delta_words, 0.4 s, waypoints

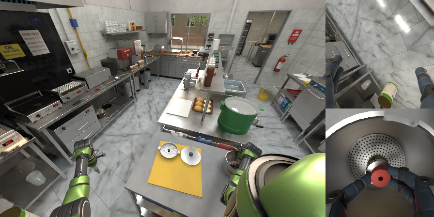R 560 862 478, -3 100 -9, -30 -10 -95, 25, tips 0 -21 144, 12 21 146, -12 20 146. L -474 807 464, -19 88 44, 34 48 -81, 126, tips 0 75 145, 12 -74 147, -12 -74 147. Base. Camera 1816, 0 59 81, 100 0 0

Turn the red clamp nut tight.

R up 1 away 1 tipaway 1 cw 11 close 15t500511497i500493498m500489497 L right 0 tipaway 0 B500500500
